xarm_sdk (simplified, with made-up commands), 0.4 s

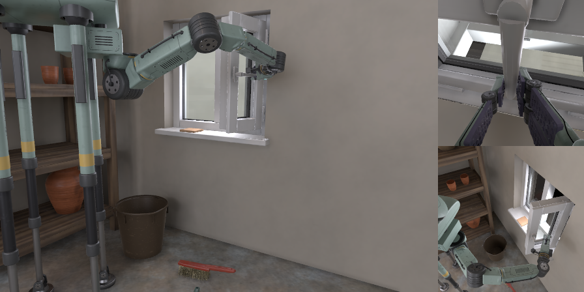R 810 186 941, 2 99 -17, -12 17 98, 16. Camera 236 -1192 873, 28 94 -18, 96 -28 2
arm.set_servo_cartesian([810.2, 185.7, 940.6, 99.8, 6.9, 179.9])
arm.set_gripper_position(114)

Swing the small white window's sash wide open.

arm.set_servo_cartesian([810.1, 160.6, 944.1, 99.2, 7.6, 178.7])
arm.set_gripper_position(440)
